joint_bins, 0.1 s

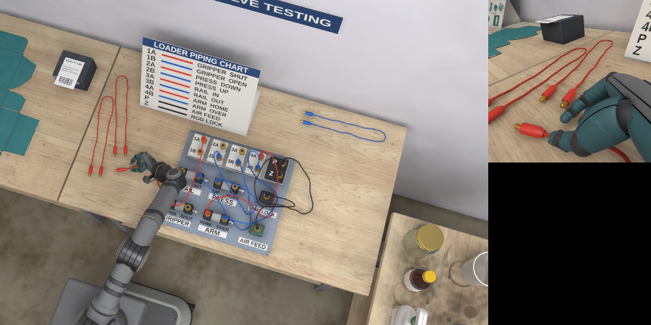R joints 15 61 11 58 57 66 -45, 612 105 21, -35 70 -63, 89 45 0, 6, tips 13 26 105, 13 52 105, 5 36 63. Torso joints 495. Base. Camera 178 -419 1957, 28 7 -96, 30 -95 2

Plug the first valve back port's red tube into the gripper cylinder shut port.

128 128 129 130 129 126 126 17 128 128 128 128 128 128 128 128 128 128 128 128 128
